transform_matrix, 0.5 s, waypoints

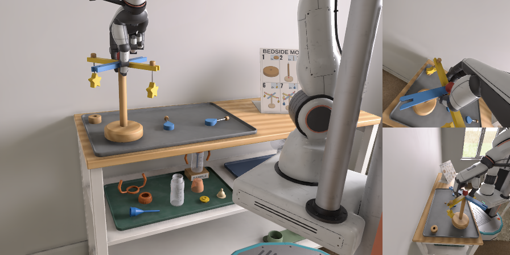R 604 248 240, 0 1 -100, 91 -41 0, 24, tips 23 41 176, 33 93 177, 10 80 178, -14 60 80, -31 59 73. Camera -208 819 431, 62 -69 -36, -73 -68 4
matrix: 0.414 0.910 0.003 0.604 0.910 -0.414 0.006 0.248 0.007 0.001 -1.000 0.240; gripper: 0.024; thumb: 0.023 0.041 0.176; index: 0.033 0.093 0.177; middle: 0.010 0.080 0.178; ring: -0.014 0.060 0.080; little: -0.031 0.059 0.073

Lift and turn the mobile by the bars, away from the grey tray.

matrix: 0.415 0.910 0.000 0.604 0.910 -0.415 0.003 0.248 0.003 -0.002 -1.000 0.230; gripper: 0.009; thumb: 0.025 0.073 0.165; index: 0.032 0.081 0.174; middle: 0.007 0.061 0.169; ring: -0.015 0.061 0.079; little: -0.030 0.059 0.073
